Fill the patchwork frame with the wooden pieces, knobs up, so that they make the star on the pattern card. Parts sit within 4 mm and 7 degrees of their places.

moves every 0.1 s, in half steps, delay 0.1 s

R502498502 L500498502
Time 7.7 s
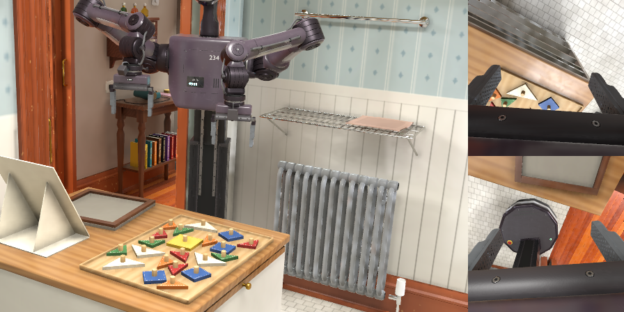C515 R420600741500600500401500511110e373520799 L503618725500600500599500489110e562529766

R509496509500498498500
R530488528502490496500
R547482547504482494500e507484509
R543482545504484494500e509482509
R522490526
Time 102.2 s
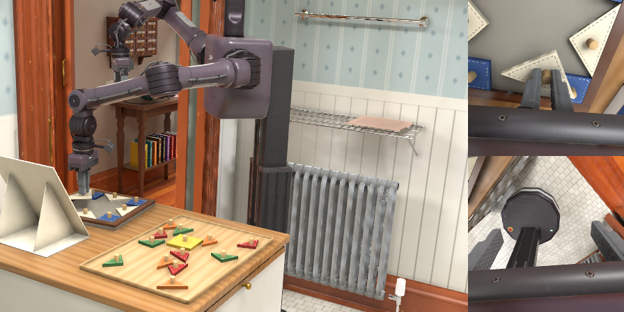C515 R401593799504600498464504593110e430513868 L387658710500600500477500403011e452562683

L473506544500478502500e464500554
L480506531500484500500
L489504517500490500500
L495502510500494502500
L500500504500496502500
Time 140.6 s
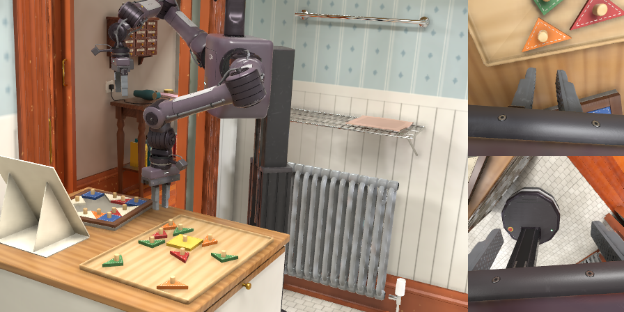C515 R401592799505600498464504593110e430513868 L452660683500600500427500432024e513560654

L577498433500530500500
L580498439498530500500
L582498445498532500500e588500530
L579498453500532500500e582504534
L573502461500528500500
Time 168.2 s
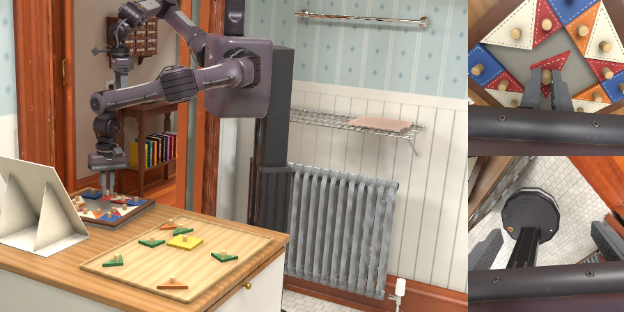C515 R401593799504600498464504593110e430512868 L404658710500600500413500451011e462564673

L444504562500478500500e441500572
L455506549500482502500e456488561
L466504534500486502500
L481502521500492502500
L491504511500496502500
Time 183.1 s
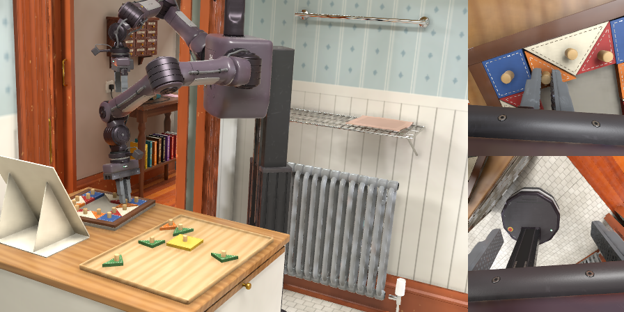C515 R401592799504600498464504593110e430513868 L420667714516598486432500426011e454558681

L504502500500500500513
hold
hold
hold
hold
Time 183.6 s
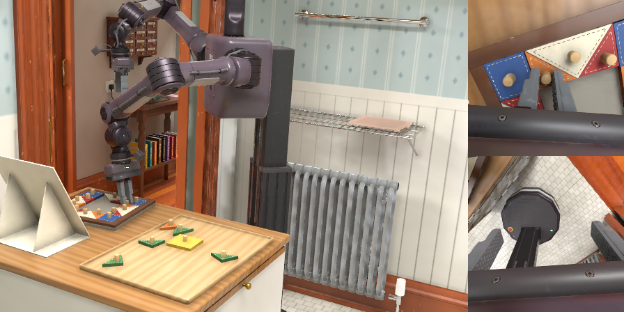C515 R401592799504600497464504593110e430513868 L421667714516598486432500426022e454559681

hold
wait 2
L502486500
L502472500
L504464496500498502500
L513464493500496502500
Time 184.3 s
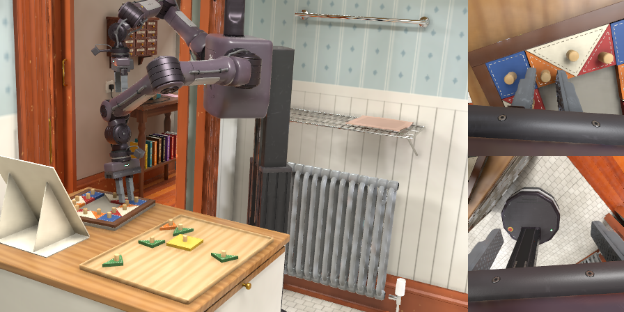C515 R401592799505600498464504593110e430513868 L421666714516598486432500426024e454557680

L523476484502492502500e522482477
L536492470504486502500
L549498455506482506500
L562498444505478508500
L570498439505474508500
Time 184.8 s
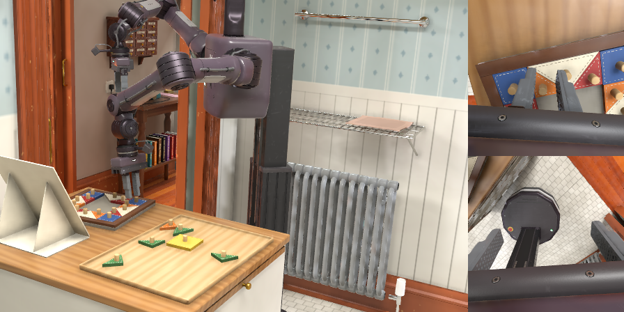C515 R401593799505600497464504593110e430513868 L428660708514599490440500420024e464554670

L572500437505472508500
L573500435505472510500
L571498435505472510500
L566502440503474508500
L560508450501478508500
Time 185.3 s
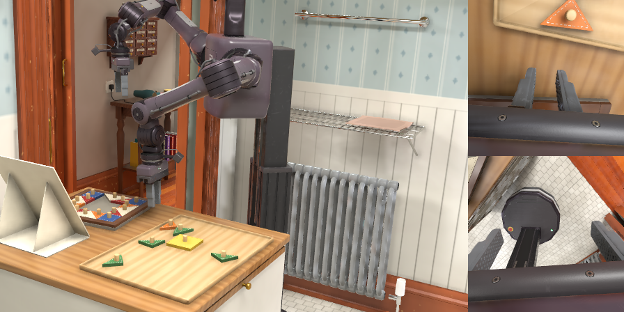C515 R401592799505600498464504593110e430513868 L447660690506600498463500407024e497556655

L547512459502482506500
L534512470502488504500
L521510481500492504500
L513508491
L506504496
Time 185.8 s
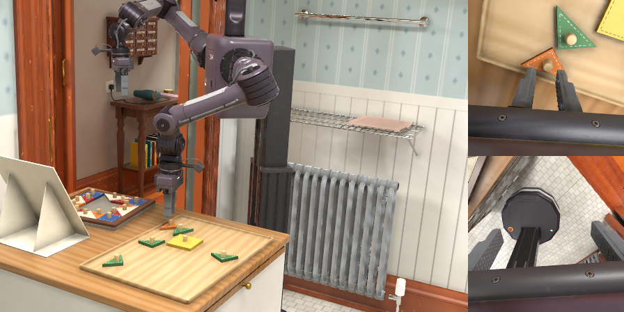C515 R402592799504600498464504593110e430513868 L458662680501600500477500403024e519559654

hold
hold
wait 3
L500498504
L500498506
hold
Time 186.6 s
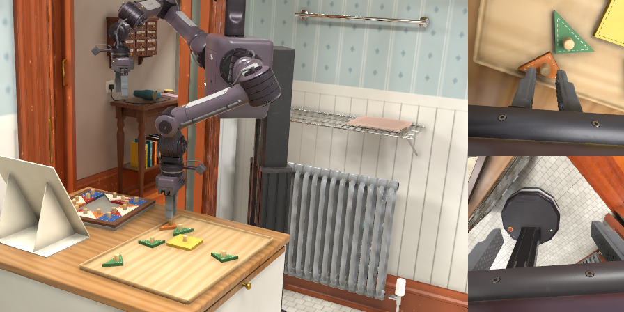C515 R402592799504600498464504593110e430513868 L459664679500600500478500402024e519559654

L502498502500498500500
hold
L502500502
L502510502
L502520500
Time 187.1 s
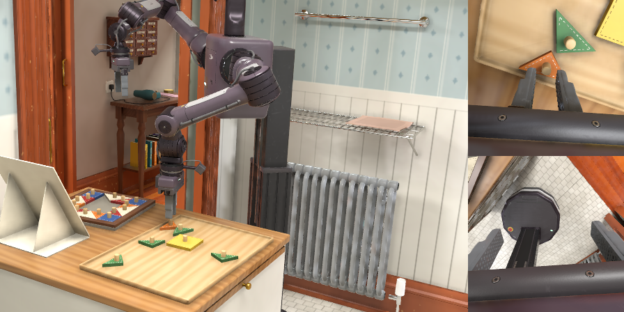C515 R401592799504600498464504593110e430513868 L459664679500600500479500402024e519559654

L502522500
L502518502
L502512502e494506500
L502506502e498508500
hold
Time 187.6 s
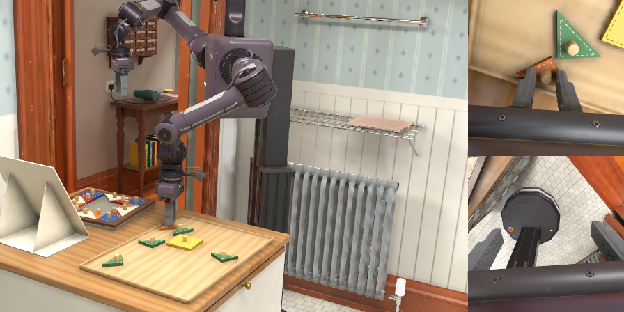C515 R401592799504600498464504593110e430513868 L459669679500600500479500402024e517560654

hold
hold
L500498502500500500476
hold
hold
hold
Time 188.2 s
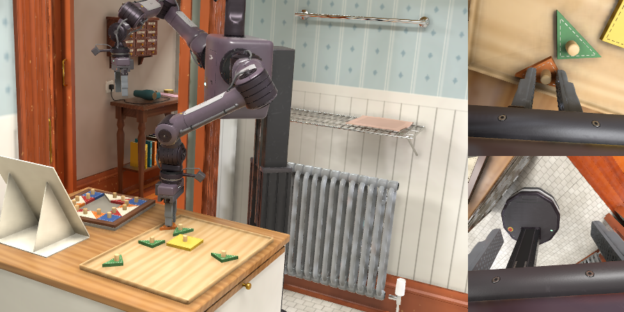C515 R401592799504600498464504593110e430513868 L459669679500600500479500402024e517561654

hold
hold
hold
hold
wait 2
L502484502
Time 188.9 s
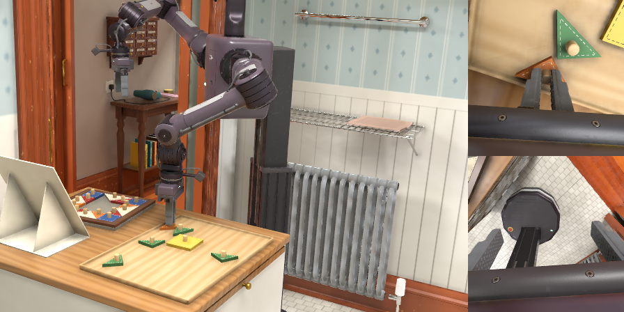C515 R401592799504600498464504593110e430513868 L459669679500600500479500402011e517561654

L502466504
L500454504500502500500
L498450506500506500500
L491460509500510500500
L487476515500516500500
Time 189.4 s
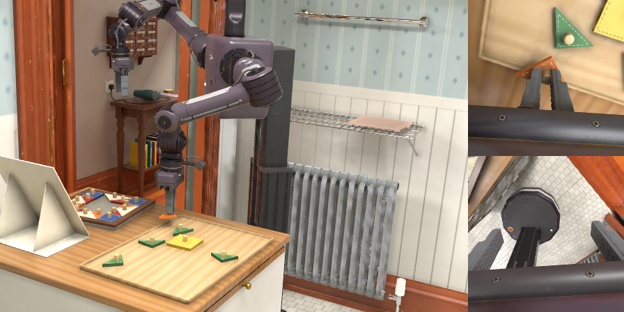C515 R402592799504600498464504593110e430513868 L458659680500600500476500403011e521560654

L479490521498524500500
L472496526498528500500
L470500528500532500500
L470500530500534500500
L470498530500536500500
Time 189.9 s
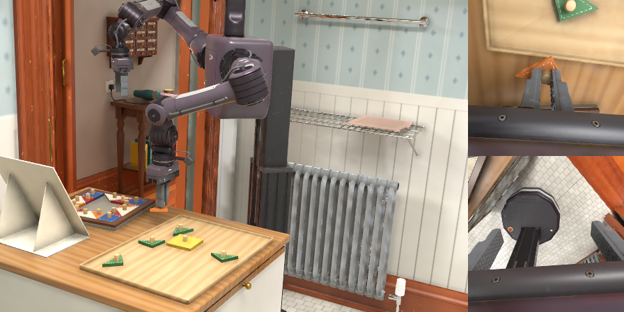C515 R401593799505600498464504593110e430513868 L451658685500600500452500412011e512559654

L470498530500536500500e444492504
L468498530500534500500
L468498530500534500500
L470500530500536500500
L468498530500536500500
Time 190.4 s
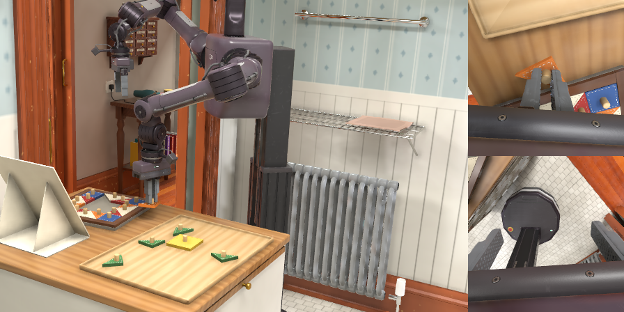C515 R401592799504600498464504593110e430513868 L443658693501600500428500431011e498558655

L470498530500534500500
L470498528500534502500
L468498528500534502500
L468498530500534500500e446492522
L468500530500536500500
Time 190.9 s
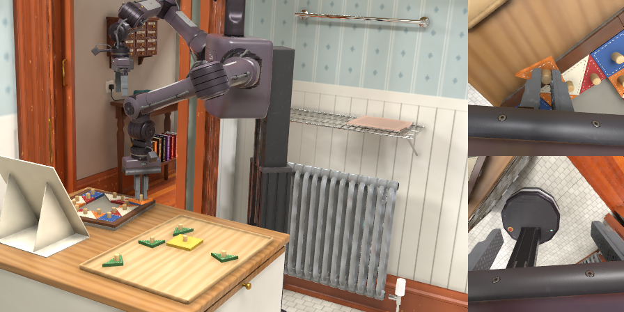C515 R401592799504600498464504593110e430513868 L434658700500600500409500459011e486557658

L468498530500536500500
L470498530500534500500
L470498528500534500500
L470498528500536502500
L468498530500536502500
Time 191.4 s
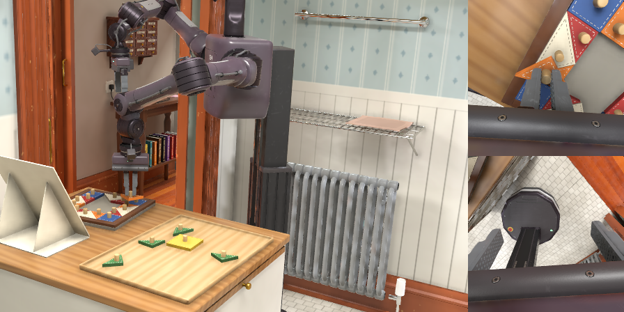C515 R401592799504600498464504593110e430513868 L424658709500600499400500495011e474556664

L468500530500534500500
L470500528500534500500
L470500528500534500500e462492531
L470498528500534500500
L468496530500536502500
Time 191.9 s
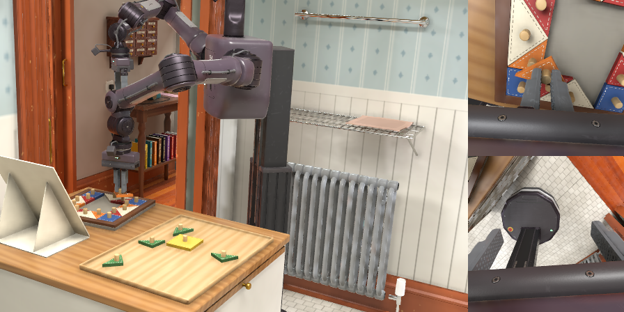C515 R401593799504600498464504593110e431513868 L414658716500600499404501528011e463555671

L470498528500536502500
L470500528500534500500
L468500528500534500500
L468498528500534500500
L470498528500534500500
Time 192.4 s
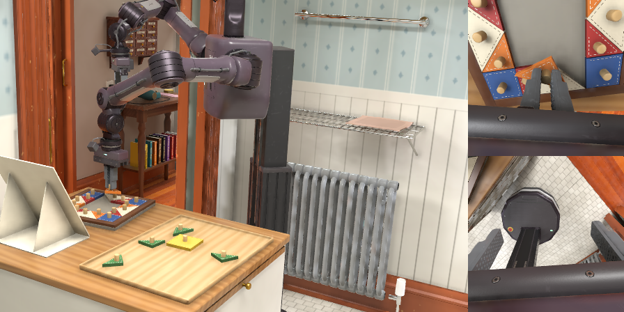C515 R401592799504600498464504593110e431513868 L405658724500600499419500559011e455554680

L472500526502532500500
L476504522502528502500
L483506517500522502500
L487506511500516500500
L491504507500510500500
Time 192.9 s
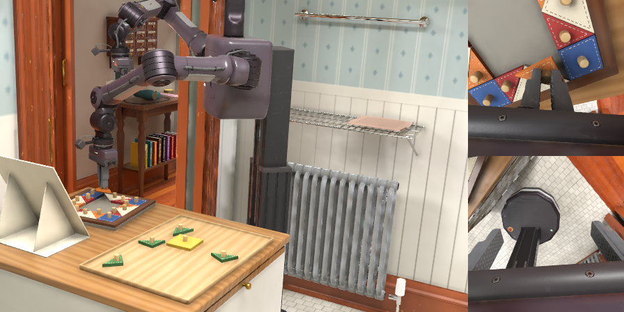C515 R401592799504600498464504593110e431513868 L398659730500600500437500578011e449554688

L498504504500506500500
hold
hold
hold
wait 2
L502498496
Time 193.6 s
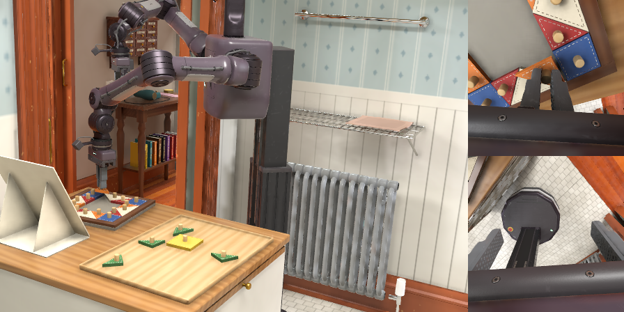C515 R401592799504600497464504593110e431513868 L397660731500600500440500580011e448555690

hold
hold
hold
L504512500
L504522500
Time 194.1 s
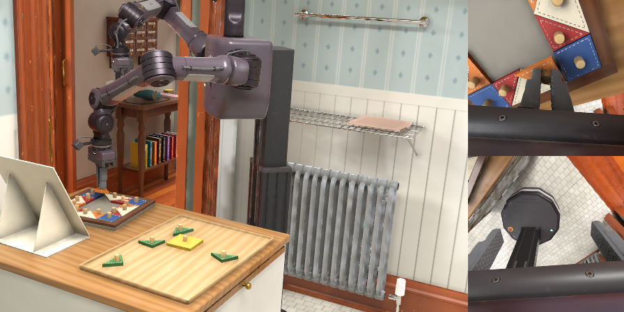C515 R401592799504600497464504593110e431513868 L397660731500600500440500580011e448554689

L504526500
L504522500e493510510
L502516500
L502510502
L504508504
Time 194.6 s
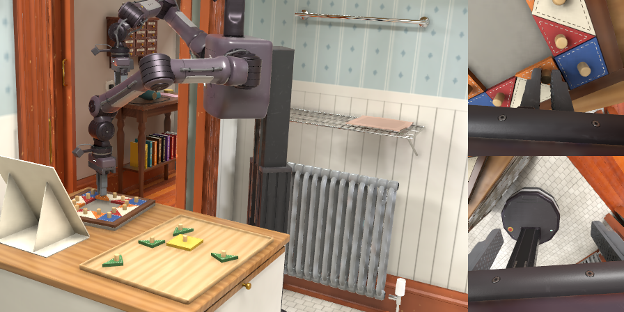C515 R401592799504600498464504593110e431513868 L397667731500600500440500580011e447557691

L502506506
L502504506
L502502502500500500513
hold
hold
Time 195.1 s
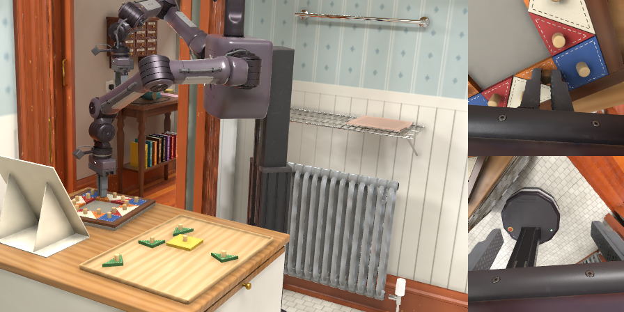C515 R401592799504600497464504593110e431513868 L397668732500600500440500580011e446558692

hold
hold
hold
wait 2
L502486500
L504472498
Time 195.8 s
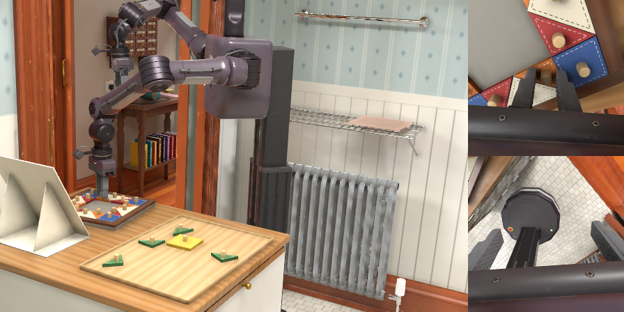C515 R401592799504600497464504593110e431513868 L397668732500600500440500580024e446559692

L506462494
L509462489500498500500
L518476475
L529492458500496500500
L536498438500494500500
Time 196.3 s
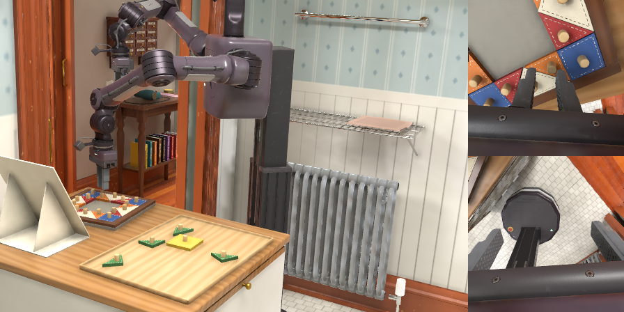C515 R401592799505600497464504593110e431513868 L399660729500600500439500580024e449554688

L545498425500494500500
L552498415500494500500e552488443
L554498411500492500500e560486442
L554498411500492500500e564492446
L554498411500492500500e567498450
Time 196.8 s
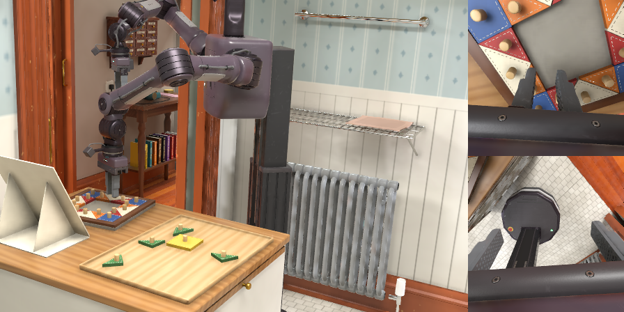C515 R401592799505600497464504593110e430513868 L411660708500600500434500575024e463551672

L554498411500492500500e578516449
L554498411500494500500e581518453
L556500410500494498500e577518463
L554498409498492498500e576514469
L554498411498492500500
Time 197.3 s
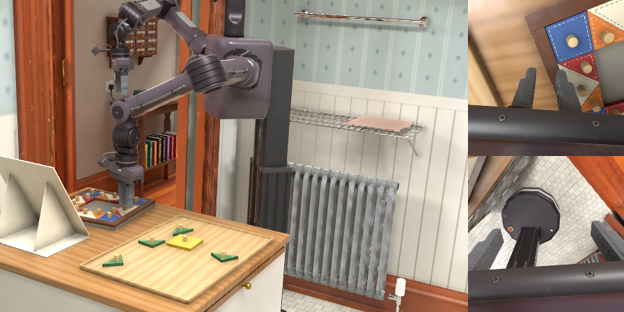C515 R401592799504600498464504593110e430513868 L426660684500600501430500571024e486554658

L554498413500492500500
L554498413500492500500
L554498413498492500500
L550502419498494500500
L543506431500494500500
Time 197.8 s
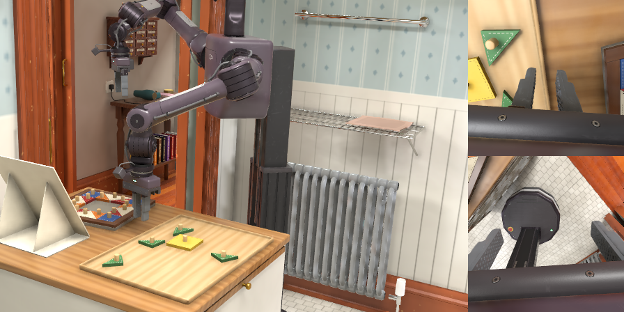C515 R402592799504600498464504593110e430513868 L441660659500600500424500565024e507556654

L534510446
L525512462498496500500
L518510475
L509506487
L504502496500500500500
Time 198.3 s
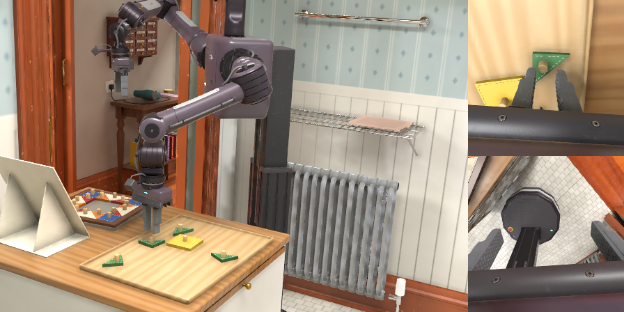C515 R401592799504600498464504593110e430513868 L449663645500600500422500562024e514558654

L502500502
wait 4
L502498504
hold
L502496504
hold
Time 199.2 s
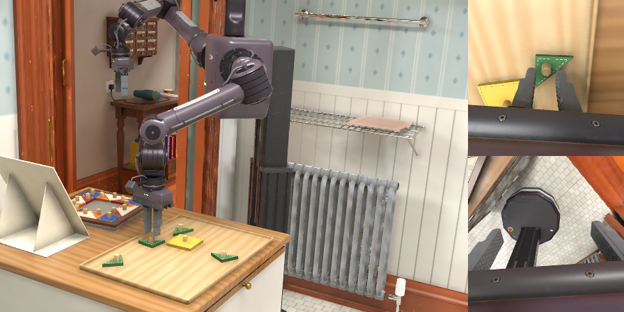C515 R401592799504600498464504593110e430513868 L450664644500600500422500562024e514558654

hold
hold
L502512502
L502522504
L502524504
L500518502
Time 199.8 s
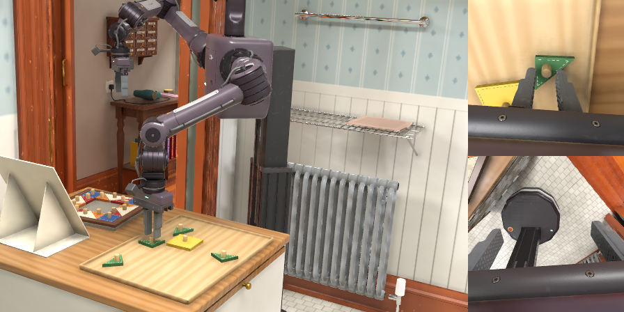C515 R402592799504600498464504593110e430513868 L450665645500600500422500562024e513558654

L502510502
L502504502
hold
hold
L502498502500500500476
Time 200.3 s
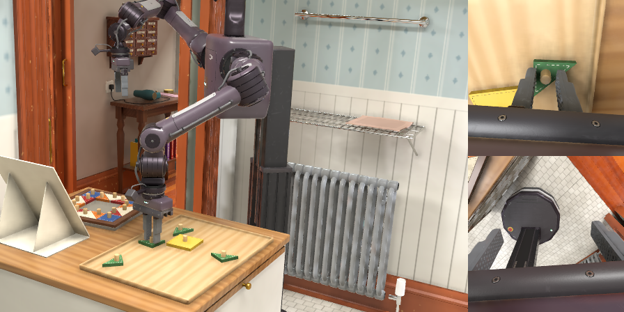C515 R401592799504600498464504593110e430513868 L450669645500600500422500562024e511559654

hold
hold
hold
hold
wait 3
L500482502
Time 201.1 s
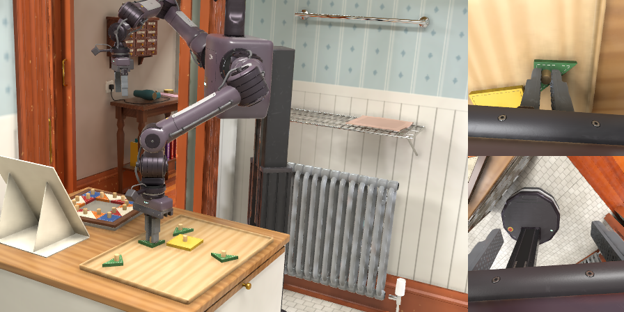C515 R401592799504600498464504593110e430513868 L450669645500600500422500562011e511559654

L500466502
L497454508
L493448514500498500500
L482460527500496500500
L471476542500494500500
